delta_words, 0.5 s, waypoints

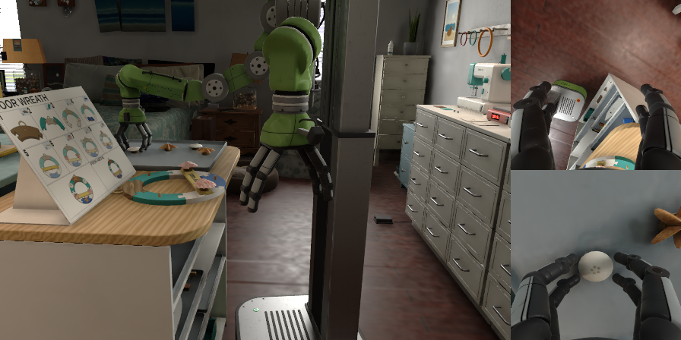R -444 334 1518, 1 100 -1, 99 -1 -16, 52, tips 18 -34 147, 18 34 146, -18 34 147, -18 -34 147. L 59 239 699, 0 100 0, -91 0 -42, 126, tips 18 74 147, 18 -74 147, -18 -74 147, -18 74 147. Base. Camera 359, 0 26 96, 100 -1 0

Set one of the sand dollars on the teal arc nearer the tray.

R down 2 tipaway 0 close 17t500507500i500494500m500491500r500509500 L right 0 B500501500
